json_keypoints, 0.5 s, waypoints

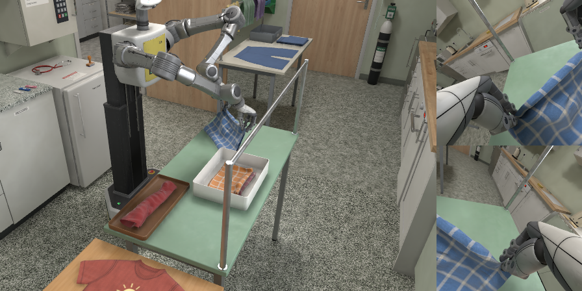R 694 -108 961, -5 -4 -100, 70 71 -6, 0, tips 17 41 135, 27 52 135, 6 55 136, -12 51 132. L 520 64 961, -5 -4 -100, -82 -57 6, 0, tips 17 -40 135, 26 -52 135, 6 -54 135, -11 -51 132. Base. Camera 1198 -1701 1847, -32 80 -51, 92 39 4
{"right": {"points": [700.0, -102.8, 1080.6, 687.0, -114.9, 961.5, 701.0, -100.8, 960.2], "thumb": [16.9, 41.1, 134.9], "index": [27.2, 51.6, 134.9], "middle": [6.3, 54.7, 135.8], "ring": [-11.6, 51.4, 131.6]}, "left": {"points": [525.7, 69.2, 1080.7, 511.9, 58.7, 961.6, 528.3, 70.2, 960.4], "thumb": [16.7, -39.9, 134.6], "index": [26.1, -52.0, 135.0], "middle": [6.4, -54.1, 135.1], "ring": [-11.4, -50.9, 131.8]}, "base": [0.0, 0.0, 0.000]}

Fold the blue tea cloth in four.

{"right": {"points": [739.5, -63.7, 1032.4, 722.2, -80.6, 914.5, 736.2, -66.5, 912.1], "thumb": [20.9, 71.9, 120.9], "index": [20.5, 36.6, 127.6], "middle": [5.6, 44.6, 130.5], "ring": [-11.6, 51.5, 131.5]}, "left": {"points": [565.1, 109.3, 1032.4, 546.5, 93.9, 914.4, 562.4, 105.7, 912.1], "thumb": [20.0, -69.7, 121.3], "index": [20.3, -35.6, 127.0], "middle": [5.4, -45.6, 130.7]}, "base": [0.1, 0.0, 0.000]}
